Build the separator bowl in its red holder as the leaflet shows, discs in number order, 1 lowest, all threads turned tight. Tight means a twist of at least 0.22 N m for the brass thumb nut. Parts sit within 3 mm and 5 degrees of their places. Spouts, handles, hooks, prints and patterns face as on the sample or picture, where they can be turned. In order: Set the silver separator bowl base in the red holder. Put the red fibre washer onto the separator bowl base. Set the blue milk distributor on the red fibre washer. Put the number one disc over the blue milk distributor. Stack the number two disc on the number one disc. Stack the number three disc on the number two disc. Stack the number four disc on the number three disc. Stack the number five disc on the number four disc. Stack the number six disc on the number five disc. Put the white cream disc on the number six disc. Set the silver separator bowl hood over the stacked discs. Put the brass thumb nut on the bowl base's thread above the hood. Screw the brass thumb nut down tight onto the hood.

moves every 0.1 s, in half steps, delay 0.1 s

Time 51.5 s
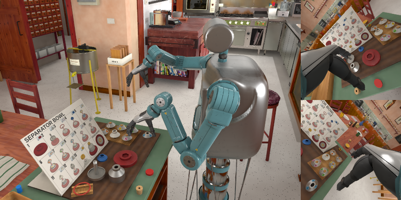C525 R481635589500600500402500520096t515488623i521606624m504606625e550617633 L487662498500600500598500480096t515512623i521394624m504394625e544670462

hold
B500496499
B498485496
B496471491
B495459487
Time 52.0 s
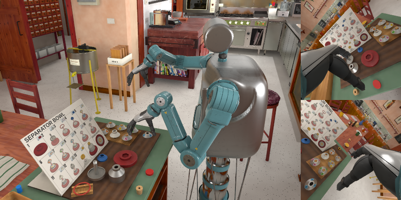C525 R482635593500600500402500521096t515488623i521606624m504606625e552617636 L488663503500600500598500479096t515512623i521394624m504394625e544670465

B494449485
B493444484
B493442483
B493444483
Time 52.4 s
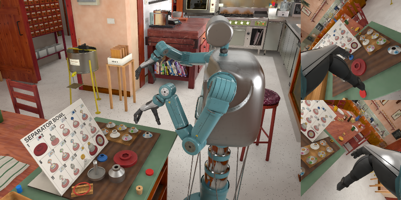C525 R495636621500600500403500526096t515488623i521606624m504606625e565617658 L496662530500600500597500474096t515512623i521394624m504394625e549670488

B494450485
B495460488
B497472491
B498485495
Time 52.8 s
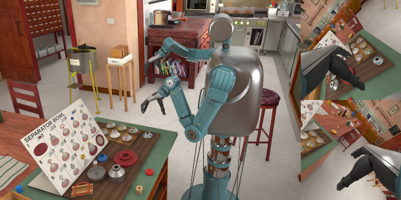C525 R507636645500600500405500530096t515488623i521606624m504606625e579617680 L504662555500600500595500470096t515512623i521394624m504394625e556670511

hold
hold
hold
hold
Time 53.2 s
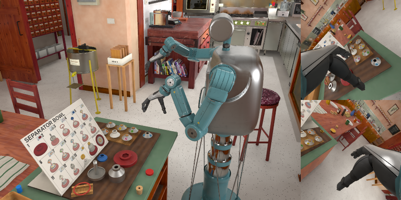C525 R508635647500600500405500530096t515488623i521606624m504606625e582617684 L504662556500600500595500470096t515512623i521394624m504394625e557670515

hold
hold
hold
hold
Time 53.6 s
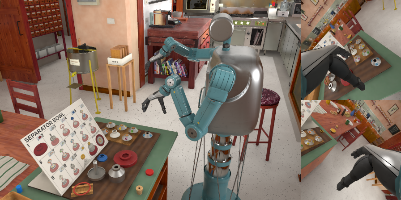C525 R508635647500600500405500530096t515488623i521606624m504606625e582617684 L505662557500600500595500470096t515512623i521394624m504394625e557670515

L495502502497502501500
L485506504495506502500e485496490
L466510505492512503500e468492479
L448516505487516503500e451486469
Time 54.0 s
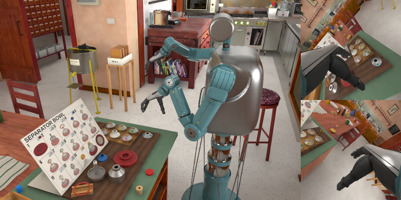C525 R508635647500600500405500530096t515488623i521606624m504606625e582617684 L502663557499600497594500467096t515512623i521394624m504394625e556669514

L431522499485520504500e438480458
L415526491482522504500e428470448
L401526475481520502500e421458440
L386520454483514498500e419444435
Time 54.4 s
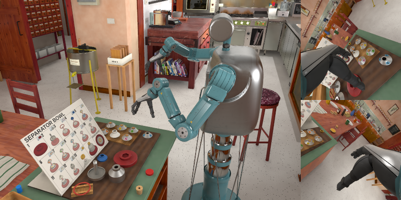C525 R508636647500600500405500530096t515488623i521606624m504606625e582617684 L486668556496599485588497453096t515512623i521394624m504394625e543665506

L375512433487508494500e420432428
L369498409495500493500e426422425
L370480390501492494500e437416421
L376462373506484496500e450412421
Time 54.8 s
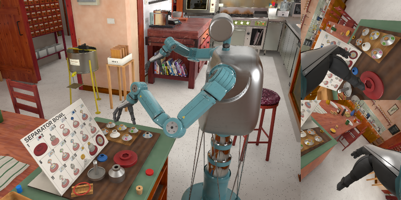C525 R508635647500600500405500530096t515488623i521606624m504606625e582617684 L460669539500597477586488451096t515512623i521394624m504394625e526651491

L388448363512478499500e464412424
L402436361517476502500e477416430
L421430368520474505500e488426438
L438434382521476506500e497438447
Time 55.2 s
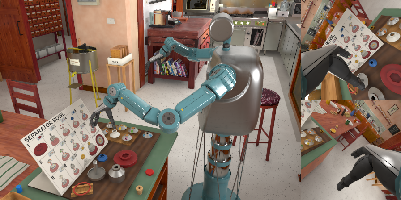C525 R508635647500600500405500530096t515488623i521606624m504606625e582617684 L437658510504599487593491464096t515512623i521394624m504394625e517632475

L455442402519480507500e501452458
L472456428513484506500e504466470
L485474459506490505500e503480481
L495490484
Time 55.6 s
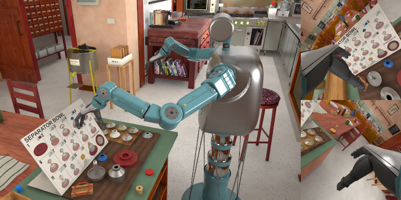C525 R508635647500600500405500530096t515488623i521606624m504606625e582617684 L429647492501600499597499477096t515512623i521394624m504394625e517621466

L497498496
L499500502500500500500
hold
hold
L500500500
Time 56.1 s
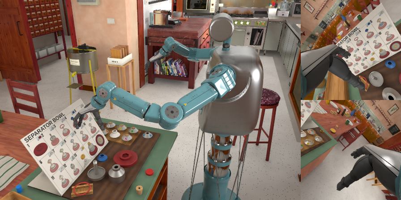C525 R508635647500600500405500530096t515488623i521606624m504606625e582617684 L428646491500600500597500478096t515512623i521394624m504394625e517620465

L500508500t500496501i500505501m500505500
L500528500t500490501i500510501m500511500
L500534500t500489501i500512501m500512500
L501520498t500488500i500512500m500512500
Lt500488500i500511500m500512500
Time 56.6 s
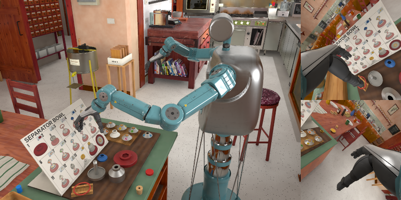C525 R508635647500600500405500530096t515488623i521606624m504606625e582617684 L428650491500600500597500478085t515504624i521404626m504403625e518622465

L500498500t500488500i500511500m500512500
Lt500487500i500512500m500512500
R500502500 L500502500t500488500i500511500m500512500
R500510500e496516498 L500510500t500489500i500512500m500512500e499514502
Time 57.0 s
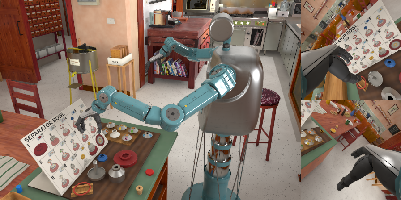C525 R508635647500600500405500530096t515488623i521606624m504606625e582617684 L428651491500600500597500478053t515488624i521420626m504419625e518622465

R500522500e494536495 L500522500t500491500i500505500m500505500e498530504
R497536501e491552496 L499538502t500498500i500505500m500505500e497544505
R497546501e491560496 L497548501t500497500e498552504
R500554500e493564496 L498554499t500498499i500504499e497556501
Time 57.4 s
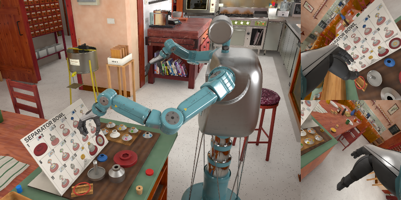C525 R508640647500600500405500530096t515488623i521606624m504606625e581624683 L428656491500600500597500478036t515479624i521427626m504427625e518628466

R500552500e492560498 L500550500t501487498i500510498m500505499e497554501
R500544500e491552500 L500544500t500499500i501500500m500501500e496550498
R500540500e489550499 L500542500t500494499i500503499m500503499e496548498
R500540500e489550499 L500540500t499505501i500495501m500498500e496548498
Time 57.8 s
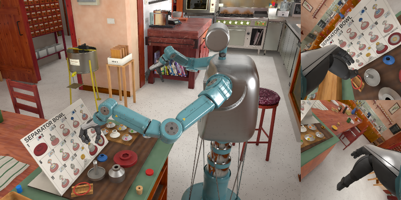C525 R508651647500600500405500530096t515488623i521606624m504606625e580637683 L428667491500600500597500478023t516472623i521435624m504432625e517640465

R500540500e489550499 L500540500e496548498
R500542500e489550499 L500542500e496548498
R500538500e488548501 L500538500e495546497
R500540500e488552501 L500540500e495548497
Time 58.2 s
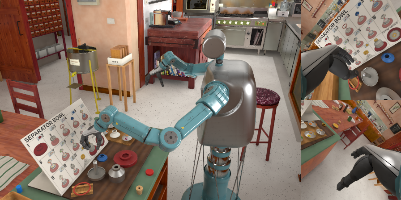C525 R508660647500600500405500530096t515488623i521606624m504606625e578648683 L428676491500600500597500478031t515476624i521430625m504430625e517650465

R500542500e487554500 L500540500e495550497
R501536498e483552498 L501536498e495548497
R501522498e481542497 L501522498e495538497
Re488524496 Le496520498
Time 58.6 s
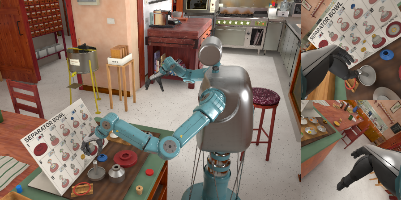C525 R508669647500600500405500530096t515488623i521606624m504606625e575660683 L428684491500600500597500478031t515476624i521430625m504430625e516661464

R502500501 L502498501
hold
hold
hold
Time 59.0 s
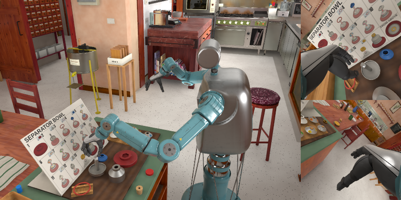C525 R508669647500600500405500530096t515488623i521606624m504606625e574662683 L429684490500600500597500478031t515476624i521430625m504430625e515663464

L498510517502506501500
L500518531502514501500
L500534531500514500500
L501548521500508500500
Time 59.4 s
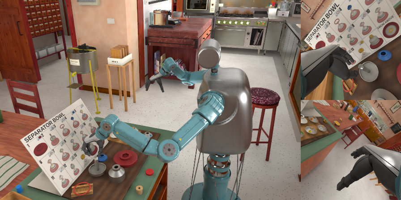C525 R508669647500600500405500530096t515488623i521606624m504606625e574662683 L428687495499600501596501472031t515476624i521430625m504430625e515665466

L500548509
L501538503
L500530500
L500524500
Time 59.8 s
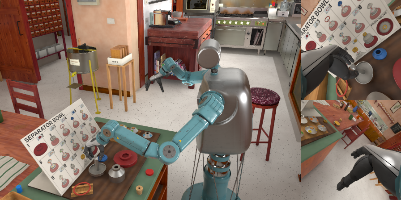C525 R508669647500600500405500530096t515488623i521606624m504606625e574662683 L428696497500600501595501470031t515476624i521430625m504430625e517668466

L500516500
hold
hold
hold
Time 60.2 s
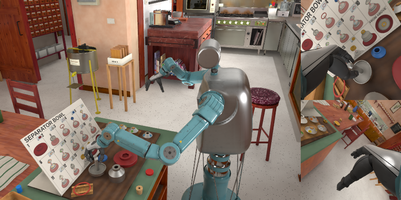C525 R508669647500600500405500530096t515488623i521606624m504606625e574662683 L428699497500600501595501470031t515476624i521430625m504430625e517669467

Lt500494500i500505500m500504500
hold
Li500505500m500504500
Lt500495500i500505500m500504500
Lt500496500i500505500m500504500
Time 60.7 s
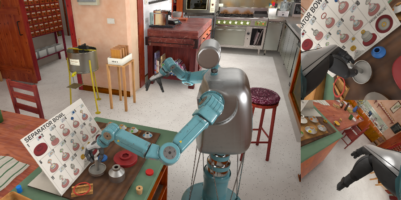C525 R508669647500600500405500530096t515488623i521606624m504606625e574662683 L428699497500600501595501470021t515471624i521435625m504434625e517669467

Lt500496500i500505500m500504500
Lt500501500i500505500m500504500
Li500505500m500504500
Li500501500m500504501
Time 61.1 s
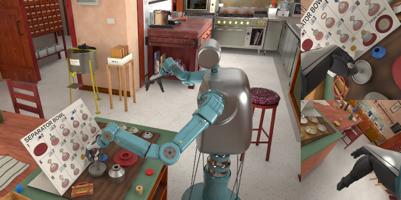C525 R508669647500600500405500530096t515488623i521606624m504606625e574662683 L428699497499600501595501470015t515469625i521440626m504438625e517669466

Lm500504501
Lm500505500
Lt500496499i500504499m500502499
Lt501488497i499509498m500503498
